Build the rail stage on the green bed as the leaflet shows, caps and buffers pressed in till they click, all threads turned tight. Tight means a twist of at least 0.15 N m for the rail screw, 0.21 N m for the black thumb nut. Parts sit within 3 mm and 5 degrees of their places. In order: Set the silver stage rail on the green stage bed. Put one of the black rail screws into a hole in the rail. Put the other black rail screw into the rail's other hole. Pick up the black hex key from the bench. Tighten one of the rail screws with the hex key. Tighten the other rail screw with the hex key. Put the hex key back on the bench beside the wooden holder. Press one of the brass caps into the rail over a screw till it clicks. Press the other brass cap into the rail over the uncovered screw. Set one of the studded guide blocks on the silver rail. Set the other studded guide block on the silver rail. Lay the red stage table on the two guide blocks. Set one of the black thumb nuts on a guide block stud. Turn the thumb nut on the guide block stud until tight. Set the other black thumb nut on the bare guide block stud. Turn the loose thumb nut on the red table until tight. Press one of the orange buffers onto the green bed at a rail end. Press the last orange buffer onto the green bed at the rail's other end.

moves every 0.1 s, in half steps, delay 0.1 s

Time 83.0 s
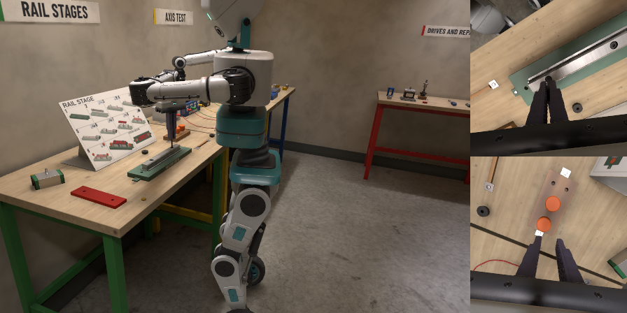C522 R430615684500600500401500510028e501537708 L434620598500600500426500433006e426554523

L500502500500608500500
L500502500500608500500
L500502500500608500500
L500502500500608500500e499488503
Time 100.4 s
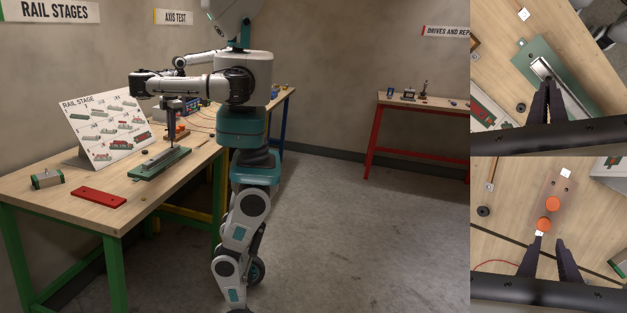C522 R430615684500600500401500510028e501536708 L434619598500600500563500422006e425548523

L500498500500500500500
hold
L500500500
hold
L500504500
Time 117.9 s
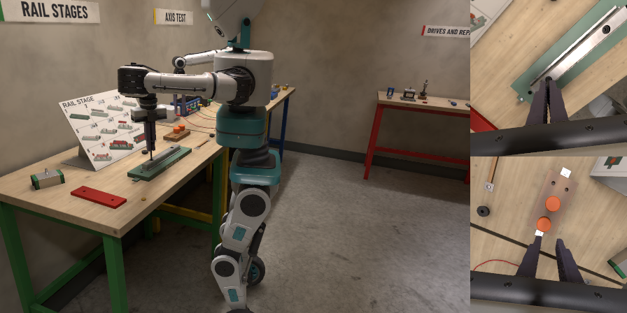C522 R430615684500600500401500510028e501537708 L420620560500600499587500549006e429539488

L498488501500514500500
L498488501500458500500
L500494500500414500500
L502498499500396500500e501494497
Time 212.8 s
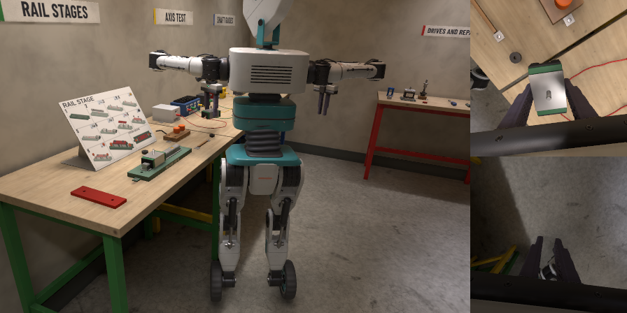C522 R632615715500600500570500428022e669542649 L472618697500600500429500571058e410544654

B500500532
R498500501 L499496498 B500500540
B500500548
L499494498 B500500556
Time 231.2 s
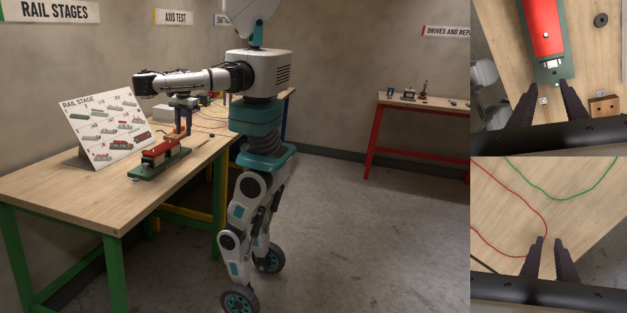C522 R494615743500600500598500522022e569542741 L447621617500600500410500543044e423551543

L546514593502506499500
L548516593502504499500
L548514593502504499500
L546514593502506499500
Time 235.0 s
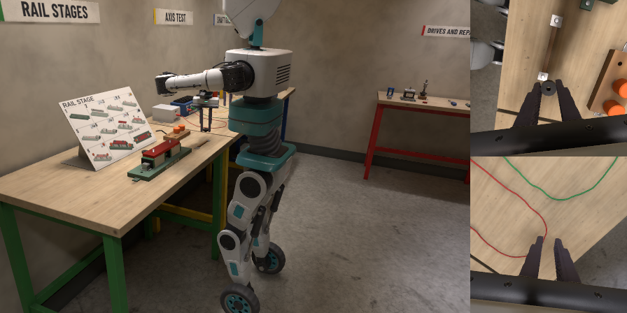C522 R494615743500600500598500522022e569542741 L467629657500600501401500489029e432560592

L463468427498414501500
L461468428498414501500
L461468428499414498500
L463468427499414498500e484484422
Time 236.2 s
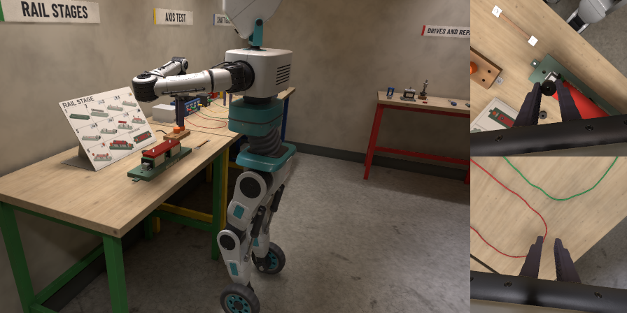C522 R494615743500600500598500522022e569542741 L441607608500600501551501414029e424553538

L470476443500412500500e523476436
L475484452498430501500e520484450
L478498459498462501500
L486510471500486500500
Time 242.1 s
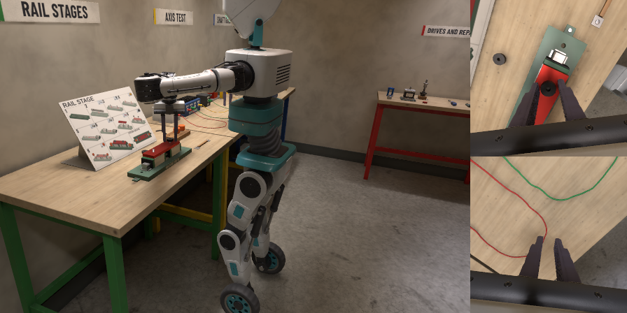C522 R494615743500600500598500522022e569542741 L433622594500600500598500520037e431550519

L499500498500456500500
L500500500500418500500
L500500500500400500500
L500500500500398500500e500500500
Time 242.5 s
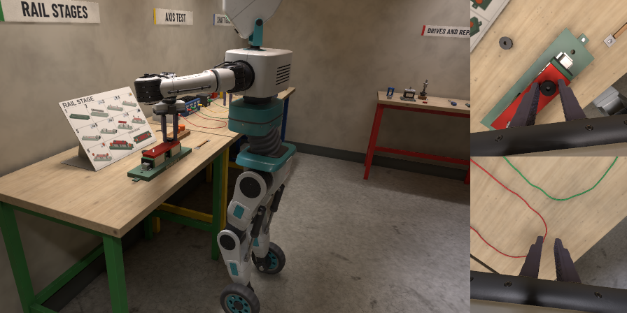C522 R494615743500600500598500522022e569542741 L433622594500600500581500559037e432551519

L500500500500398500500
L500500500500396500500
L500500500500396500500
L498500501500398500500e499498503
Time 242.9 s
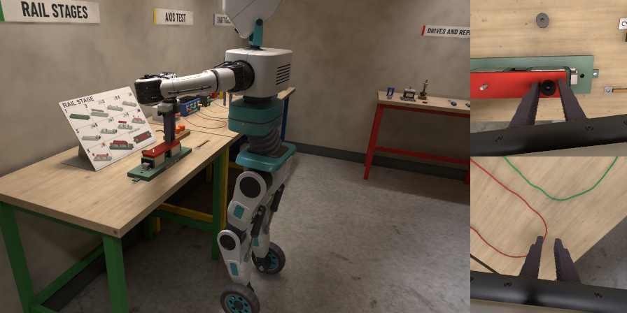C522 R494615743500600500598500522022e569542741 L433622594500600500515500599037e432551519

L500500500500398500500
L500500500500398500500
L500500500500398500500
L500500500500398500500
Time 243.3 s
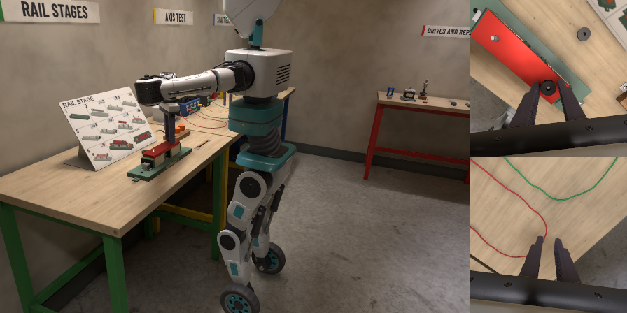C522 R494615743500600500598500522022e569542741 L433622594500600500441500581037e432552519

L500500500500398500500
L500500500500396500500e499496503
L500500500500396500500
L500500500500398500500
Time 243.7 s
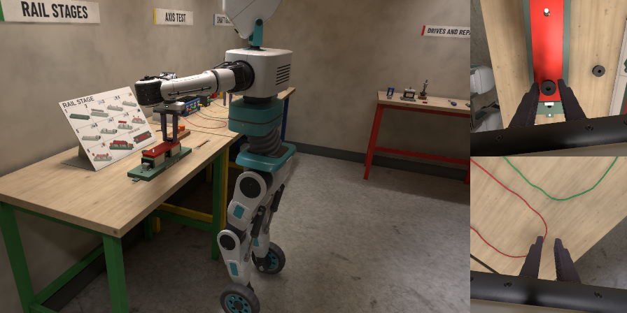C522 R494615743500600500598500522022e569542741 L433622594500600500401500515037e432553519

L502500499499398498500
L502500499499398498500
L500500500500398500500
L498500501500396500500
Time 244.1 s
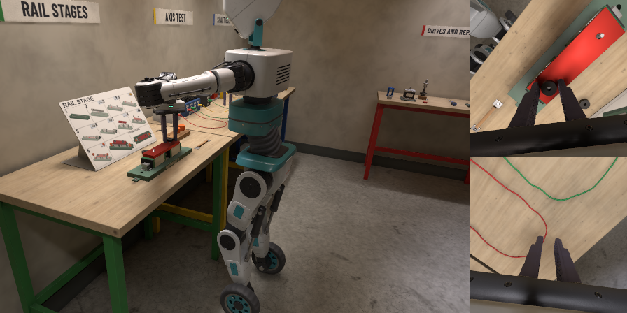C522 R494615743500600500598500522022e569542741 L433622594500600500419500441037e432554519

L500500500500396500500e500500500
L500500500500398500500
L500500500500398500500
L500500500500398500500
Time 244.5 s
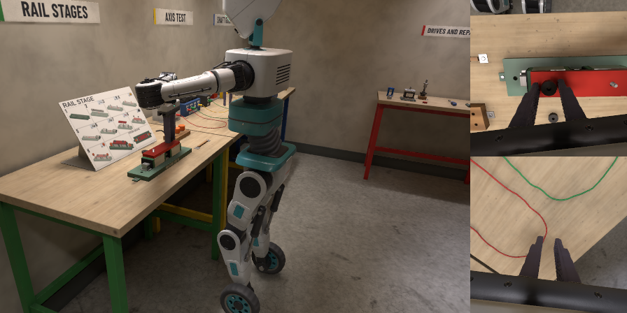C522 R494615743500600500598500522022e569542741 L433622594500600500485500401037e432554519

L500500500500398500500
L500500500500404500500e500500500
L500500500500440500500
hold
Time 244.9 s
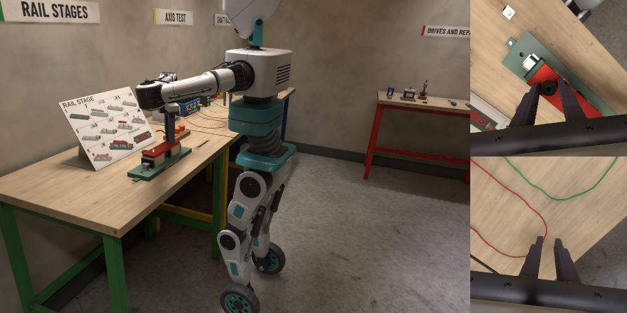C522 R494615743500600500598500522022e569542741 L433622594500600500554500416037e432556519

hold
L500500500500500500463
hold
hold
hold
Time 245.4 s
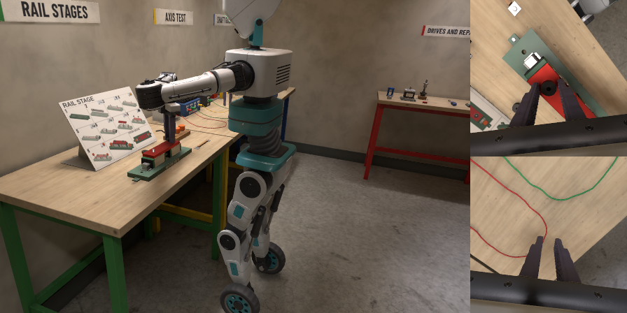C522 R494615743500600500598500522022e569542741 L433622594500600500557500418030e432555519

hold
hold
L500500500500508500500
L500500500500544500500
L500500500500582500500
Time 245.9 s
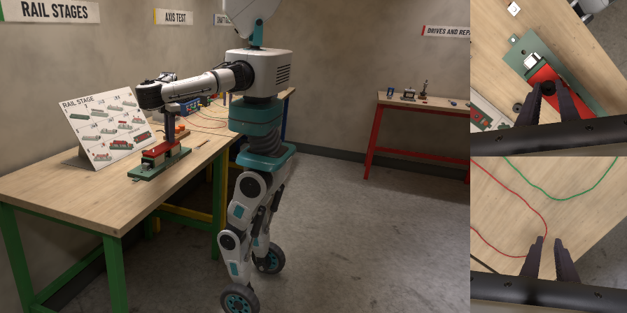C522 R494615743500600500598500522022e569542741 L433622594500600500555500416027e432555519

L500500500500600500500
L498500501500602500500
L498500501500602500500e498490496
L498500501500604500500
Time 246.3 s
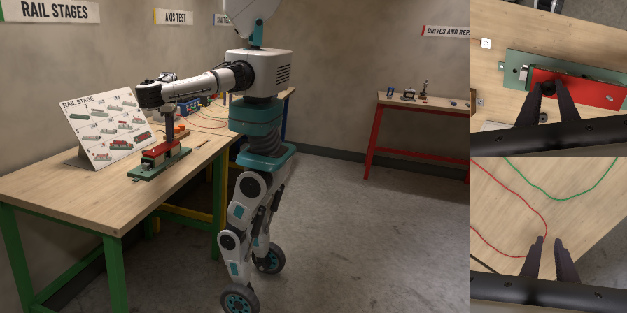C522 R494615743500600500598500522022e569542741 L433622594500600500489500401027e432555519

L500500500500604500500
L500500500500602500500
L500500500500602500500
L499500503500604500500e498492501
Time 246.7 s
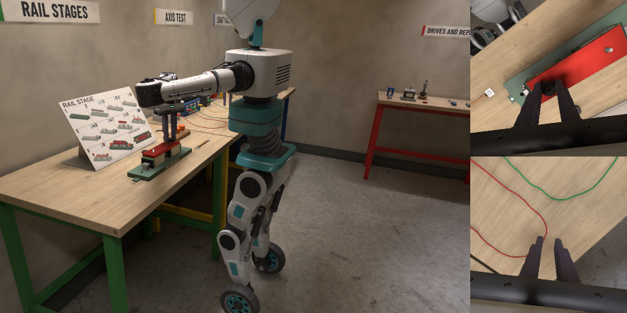C522 R494615743500600500598500522022e569542741 L433622594500600500422500438027e432554519

L501500502500604500500
L501500502500604500500
L501500502500604500500
L501500502500602500500
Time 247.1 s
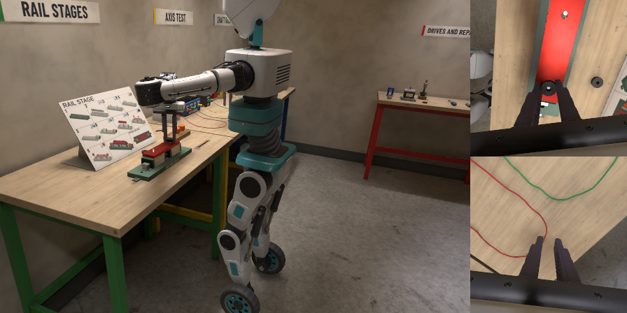C522 R494615743500600500598500522022e569542741 L433622594500600500401500512027e432553519

L501500502500602500500
L501500502500604500500e498492501
L501500502500604500500
L501500502500602500500
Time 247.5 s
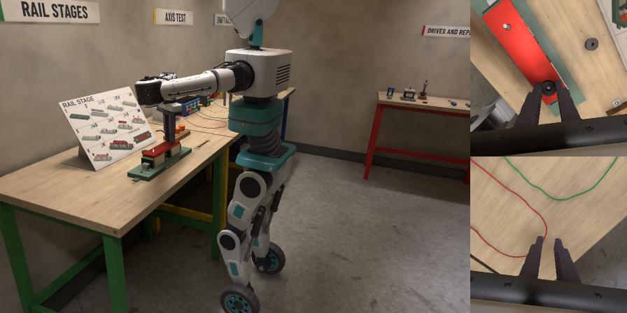C522 R494615743500600500598500522022e569542741 L433622594500600500439500579027e432552519

L501500502500602500500
L500500500500604500500
L500500500500604500500e499492503
L500500500500604500500
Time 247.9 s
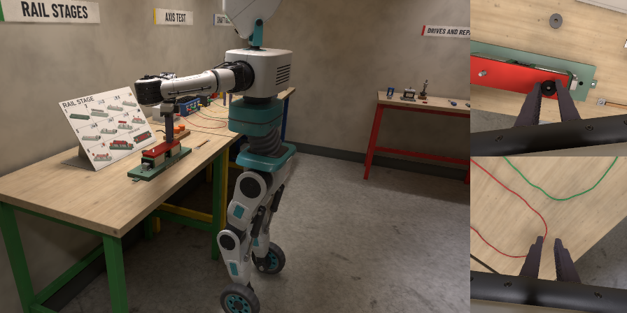C522 R494615743500600500598500522022e569542741 L433622594500600500502500600027e432552518

L500500500500604500500
L500500500500602500500
L500500500500602500500
L500500500500596500500e498492505
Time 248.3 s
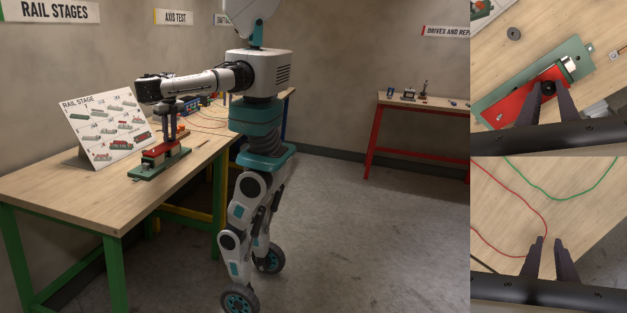C522 R494615743500600500598500522022e569542741 L433622594500600500579500561027e432551519

L500500500500560500500
hold
hold
L500500500500500500500
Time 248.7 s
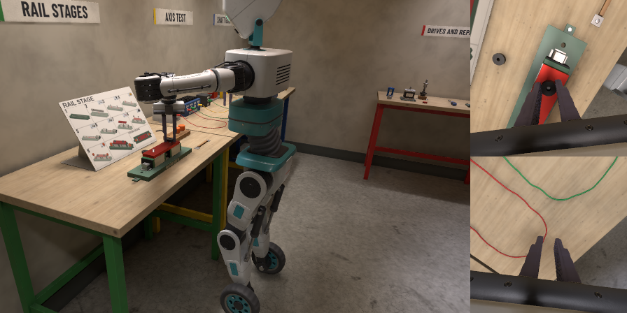C522 R494615743500600500598500522022e569542741 L433622594500600500598500520027e432550519

L500500500500500500510
hold
hold
hold
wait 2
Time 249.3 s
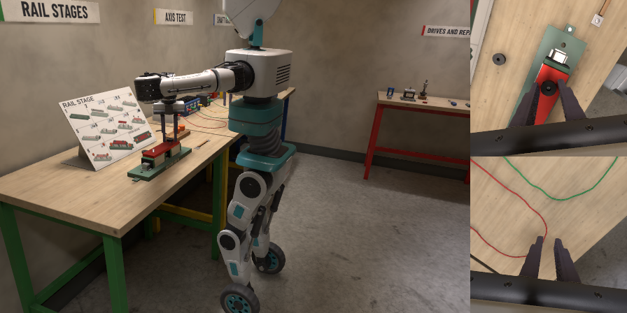C522 R494615743500600500598500522022e569542741 L433622594500600500598500520037e432550519

L500500500500494500500
L500500500500456500500
L500500500500418500500
L500500500500402500500
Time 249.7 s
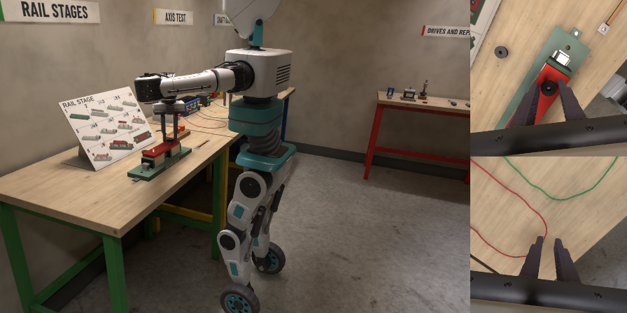C522 R494615743500600500598500522022e569542741 L433622594500600500591500542037e432550519

L500500500500398500500
L500500500498396501500e498500501
L500500500498396501500
L500500500500398500500
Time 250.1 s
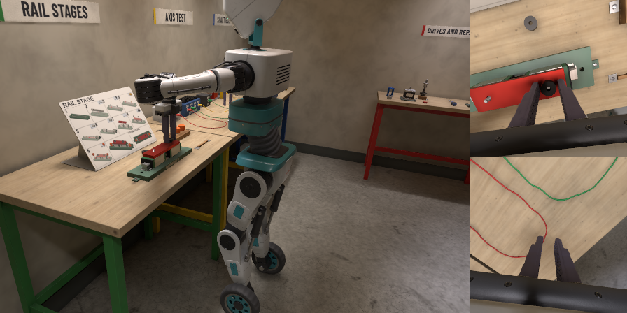C522 R494615743500600500598500522022e569542741 L433622594500600500535500594037e432551519

L500500500500398500500
L500500500500398500500
L500500500500398500500e500498500
L500500500500398500500
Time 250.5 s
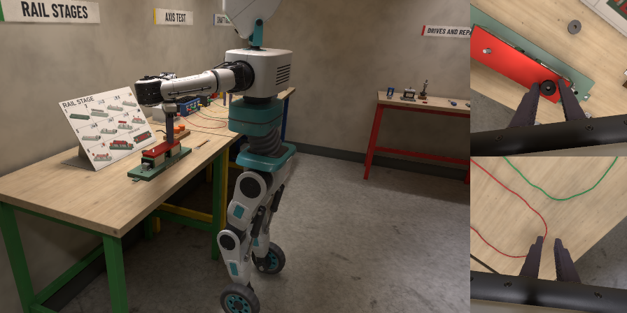C522 R494615743500600500598500522022e569542741 L433622594500600500459500591037e432552519

L500500500500396500500
L500500500500396500500
L500500500500398500500
L500500500500398500500
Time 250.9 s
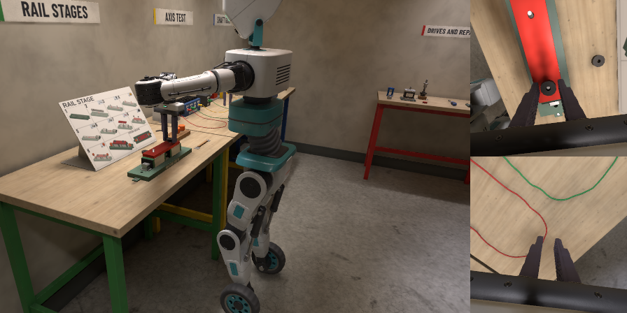C522 R494615743500600500598500522022e569542741 L433622594500600500406500535037e432553518

L500500500500398500500e499496503
L500500500500398500500
L500500500499398498500
L502502499499398498500
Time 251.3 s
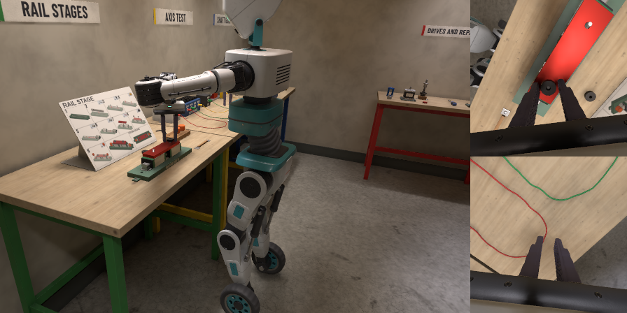C522 R494615743500600500598500522022e569542741 L433622594500600500409500459037e432553518

L500500500500396500500
L500500500500396500500
L500500500500398500500
L500500500500398500500e500498500
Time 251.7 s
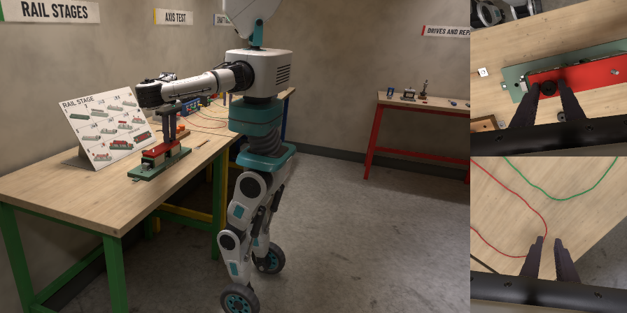C522 R494615743500600500598500522022e569542741 L433622594500600500465500406037e432555519

L500500500500398500500
L500500500500398500500
L500500500500398500500
L500500500500396500500
